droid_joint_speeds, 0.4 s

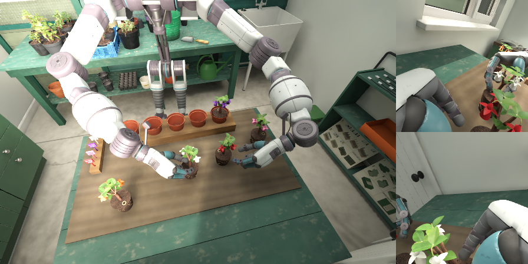R joints 77 17 -87 64 119 -30 7, 776 197 92, -36 68 -64, 89 47 0, 15, tips 21 34 153, 23 83 155, 9 54 93. L joints 63 49 -54 50 128 -77 -29, 733 412 103, -38 -66 -64, -87 49 1, 22, tips 21 -28 153, 22 -87 155, 9 -54 93. Torso joints 559. Base. Camera 1141 252 733, -64 -2 -76, -1 100 -1

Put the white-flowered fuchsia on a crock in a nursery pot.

[0.00, -0.01, -0.01, 0.01, -0.02, 0.02, 0.02, 0.93, 0.001, 0.005, 0.000, 0.001, -0.003, 0.000, -0.002, 0.000, 0.000, 0.00, 0.00, 0.00, 0.00, 0.00, 0.00, 0.00, 0.81, 0.000, 0.000, 0.000, 0.000, 0.000, 0.000, 0.000, 0.000, 0.000, 0.000, 0.000, 0.000, 0.000]
